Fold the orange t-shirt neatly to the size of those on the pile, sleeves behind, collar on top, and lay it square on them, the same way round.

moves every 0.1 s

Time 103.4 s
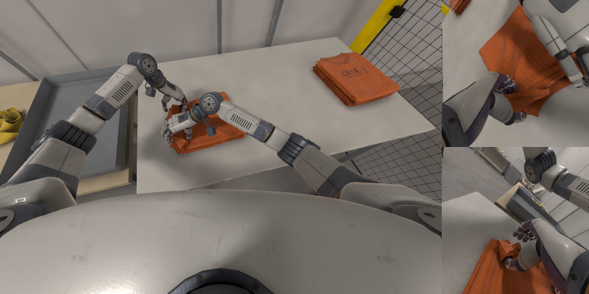C563 R453636325471595493407470477056t515512625i521582626m504582625r487583622l472585609e559609299 L444635365472596493407471477056t515489624i521418625m504417625r488417621l472415609e394590296 E500563

R492501498 L491501497
R491500498 L491500498
R491500497 L492500498
R491500498 L491501498
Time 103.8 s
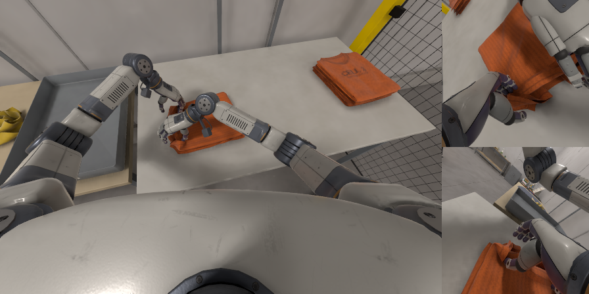C563 R450636325471595493407470477056t515512625i521582626m504582625r487583622l472585609e557609299 L441636364472596493407471477056t515489624i521418625m504417625r488417621l472415609e392590294 E500563

R491501498 L491501498
R491501498 L491500498
R491501497 L491500498
R491501498 L491501498
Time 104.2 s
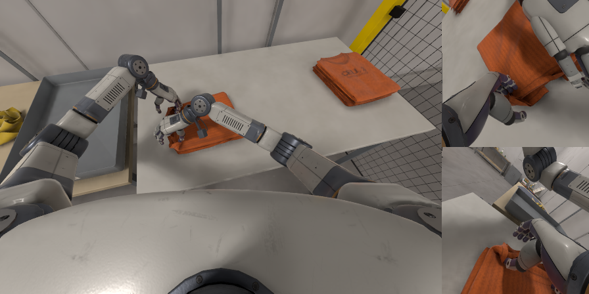C563 R446636324471596493407470477056t515511625i521582626m504582625r487583622l472585609e553609299 L437636363472596493407471477056t515489624i521418625m504417625r488417621l472415609e390590293 E500563

R491501498 L491501498
R491501498 L490502497
R491501497 L490502497
R491501497 L491501497
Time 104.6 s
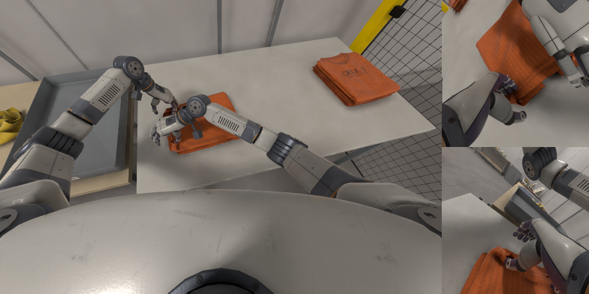C563 R443637323471596493407470477056t515511625i521582626m504582625r487583622l472585609e550609299 L433636362472596493407471477056t515489624i521418625m504417625r488417621l472415609e388590291 E500563

R491501498e494497502 L491500498
R491500498e495494505 L491500498
R492499498e496493506 L491499498
R492497498500500499500e496492507 L492497498500500499500
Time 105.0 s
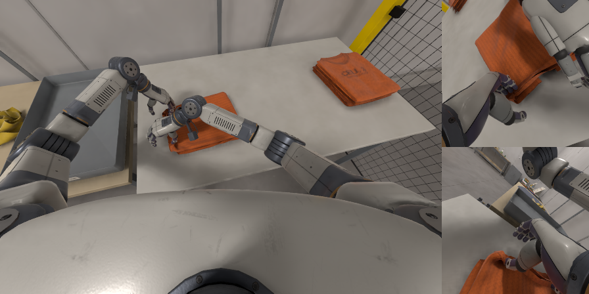C563 R439637322471596493407470477056t515511625i521582626m504582625r487583622l472585609e548607301 L430636361472596493407471477056t515489624i521418625m504417625r488417621l472415609e386589289 E500563

R492496498500500498500e495490508 L492496498500500498500
R492495498501500498500e495489509 L492496498500500498500
R492495498501500498500e495488509 L492495498500500498500
R493495499501500498500e495488509 L492495498501500498500
